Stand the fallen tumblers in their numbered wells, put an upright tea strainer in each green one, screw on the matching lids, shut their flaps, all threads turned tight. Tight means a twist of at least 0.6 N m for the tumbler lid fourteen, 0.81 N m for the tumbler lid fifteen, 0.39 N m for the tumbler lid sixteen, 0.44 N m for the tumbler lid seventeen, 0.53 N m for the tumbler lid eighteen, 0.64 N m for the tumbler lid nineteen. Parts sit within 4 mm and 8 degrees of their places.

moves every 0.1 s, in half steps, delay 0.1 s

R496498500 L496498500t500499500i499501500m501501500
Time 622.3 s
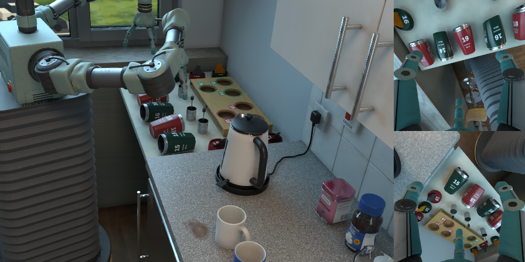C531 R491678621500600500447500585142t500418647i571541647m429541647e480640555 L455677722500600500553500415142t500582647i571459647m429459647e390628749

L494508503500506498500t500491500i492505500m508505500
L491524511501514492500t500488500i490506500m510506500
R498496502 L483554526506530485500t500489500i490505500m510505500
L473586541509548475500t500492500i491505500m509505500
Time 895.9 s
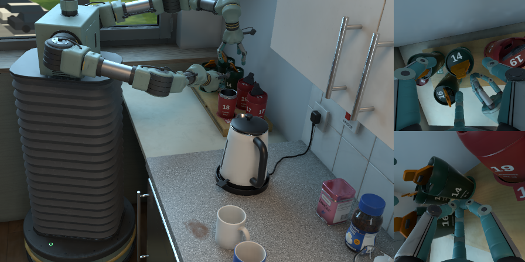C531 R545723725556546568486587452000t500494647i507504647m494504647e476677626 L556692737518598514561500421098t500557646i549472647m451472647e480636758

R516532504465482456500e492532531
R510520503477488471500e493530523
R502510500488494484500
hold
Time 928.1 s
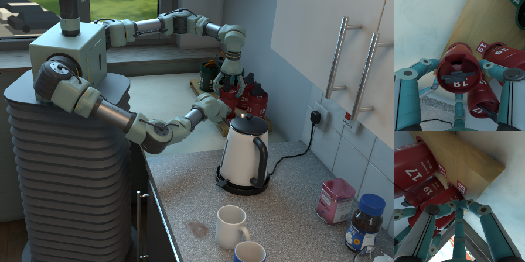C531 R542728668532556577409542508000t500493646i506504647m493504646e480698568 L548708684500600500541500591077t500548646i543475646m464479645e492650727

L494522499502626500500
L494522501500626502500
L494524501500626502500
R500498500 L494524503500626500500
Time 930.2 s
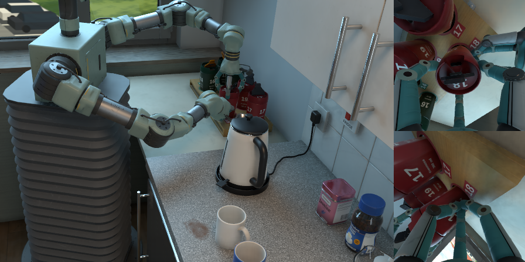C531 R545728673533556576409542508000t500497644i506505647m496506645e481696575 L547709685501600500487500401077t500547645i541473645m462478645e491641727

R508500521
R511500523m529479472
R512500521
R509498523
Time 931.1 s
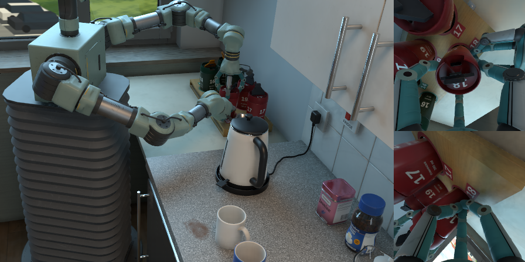C531 R547728673532556576409541508000t500499642i507505647m498509644e481695577 L547709685501600500487500401077t500547645i541473645m462478645e491642727

L498524504500526502500
R505498527 L498524504500534502500
L498524504500542502500
R505498527 L498524504500544502500
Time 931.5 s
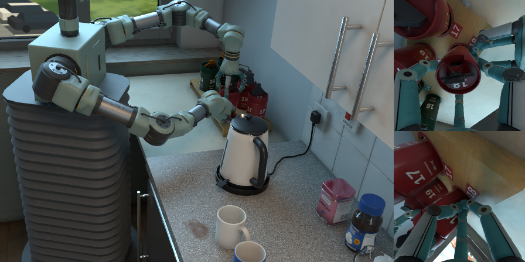C531 R547728673532556576409541508000t500500642i507505647m499510644e481695577 L547709686501600500473500404077t500547645i541473645m462478645e491641727

L498524504500546502500
L498524504500548502500
L498524504500548502500
R505498527 L498524504500548502500
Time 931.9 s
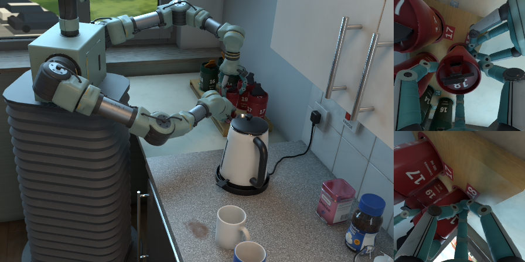C531 R547728674532556576409541508000t500501642i507505647m499510644e481695577 L548709686501600500449500414077t500547645i539471645m460480645e491641727

L498524504500540502500
L501500506500496500500
hold
hold
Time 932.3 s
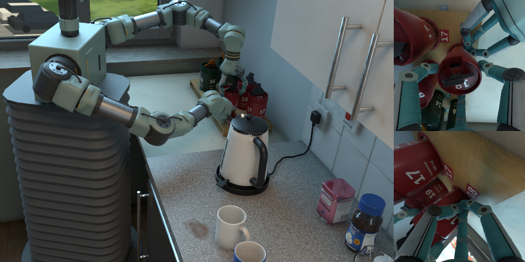C531 R547728674532556576409541508000t500501642i507505647m499510644e481695577 L548709686500600500440500420077t500547645i538471646m459480645e491640727

Li466525487m538521485
hold
Rt500518487m528478473 L498504502t500477496i471520491m531518490
R494496521t500512492i472483476m522482481 L498502502t500491499i489508498m513507498
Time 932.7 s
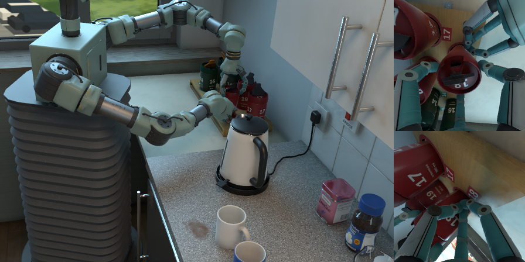C531 R548728674532556576409541508000t500500642i507505647m499510644e482695577 L548709686500600500443500418077t500547645i538471646m459480645e491640727

R490492513t500499500i488492491m507492494 L498500500t500501500i501500500m500499500
R487486494t500488504i502500498m494499501 L498498500t500502500i502499500m499499500
R483480474t500486505i504502499m492501502 Lt500503500i503499500m499499500
R479476453t500487504m493501502 L496496498t500504500i504499500m498499500
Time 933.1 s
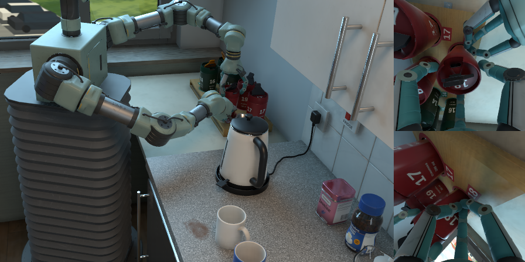C531 R547728673532556576409541508001t500494644i509504647m496510645e482695574 L548709687500600500442500418083t500549645i540470646m457478646e491640727

R477476439m493497501 Lt500508501i508499501m493494501
R480480445t500499500m496496501 Lt500508501i507501501m494494501
R486486462t500502500 L496494496t500505501
R492492481 L496486498t500501500i503502500m499498500
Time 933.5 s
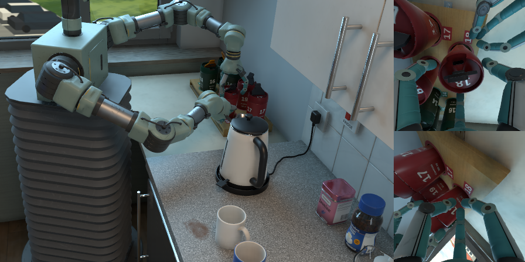C531 R544724664533556576409542508012t500485647i511506647m489507646e480695563 L548709686500600500442500418097t500558646i547470647m451473647e491640727

L494474499t500494500i498503500m504501500
L492452499t500493500i497503500m505502500
L488430497i496503500
L488416497i496503500m505502500
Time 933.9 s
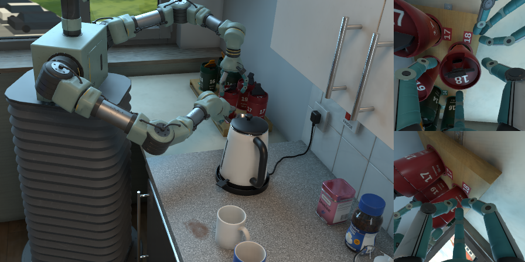C531 R544724663532556576409541508010t500486647i511507647m489507647e480695563 L548704686501600500442500418090t500553646i546473647m454474647e490636727

L486414500t500498500i496503500m504502500
L486422513t500496500i496503500m504502500
L487432523502500500500t500495500i496502500m504503500
L486448535502498498500t500495500i496502500m504503500
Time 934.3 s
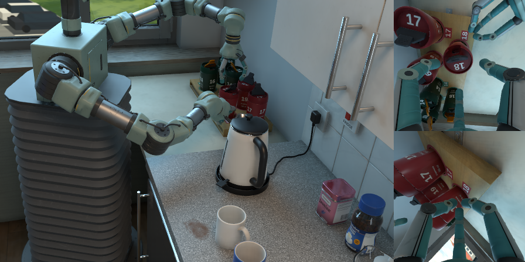C531 R544724663532556576409541508010t500487647i511507647m489507647e480695562 L546689687501600500442500418081t500550646i542476647m459476647e487628728

L485462543504498498500t500495500i496502500m504503500
L482476552504498496500t500495500i496503500m504502500
L481488556t500495500i496503500m504502500
L479494560504498496500t500495500i495503500m504502500
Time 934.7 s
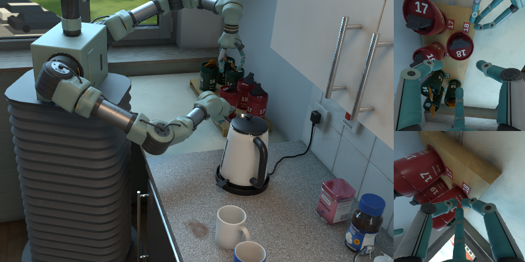C531 R544724663532556576409541508010t500487647i511507647m489507647e480695563 L544683696502600502443503418070t500543646i538479647m463479647e482625734

L479496560506498499500t500495500i495502500m504502500
L479496560506498499500t500495500i495502500m504502500
L479498562506498499500t500495500i495503500m504502500
L481498562504500496500t500495500i495503500m504503500
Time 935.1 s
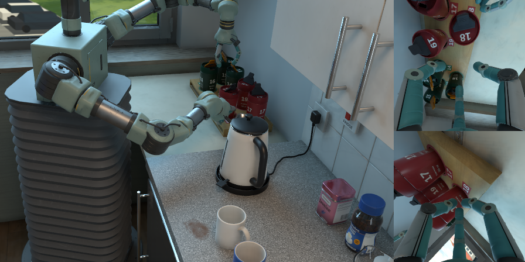C531 R544724663532556576409541508010t500487647i511507647m489507647e480695563 L541683707503600505444506417059t500537646i532481647m468481647e476625741

L479498562504500496500t500495500i495503500m504503500
L481496562504498496500t500495500i495503500m504502500
L479496562504498496500t500495500i495503500m505502500
L479498560504498498500t500495500i495503500m505502500
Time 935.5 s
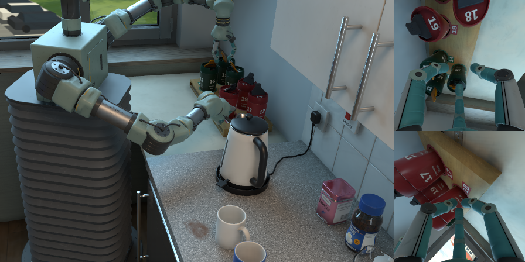C531 R544724663532556576409541508010t500487647i511507647m489507647e480695562 L538683719505600507445509417046t500531646i526485647m472484647e470626747

L479500560504500498500t500495500i495503500m504503500
L481504560506498499500t500495500i495503500m504503500
L481506560506498497500t500495500i495503500m504503500
L481510558t500495500i495503500m505502500
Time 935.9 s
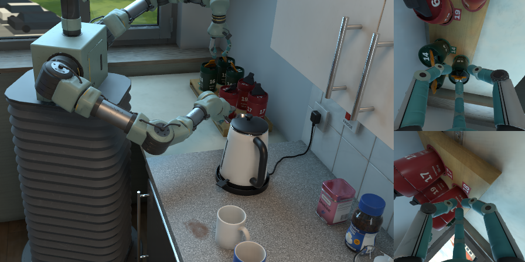C531 R544724663532556576409541508010t500487647i511507647m489507647e480695562 L535684730507599510445512417034t500525646i521488647m477487647e465628753

L479514560504500496500t500495500i495503500m505502500
L481516558504498496500t500495500i495503500m505502500
L482518554t500495500i495503500m504503500e479530524
L485520543504498498500t500495500i495503500m504503500e488532519
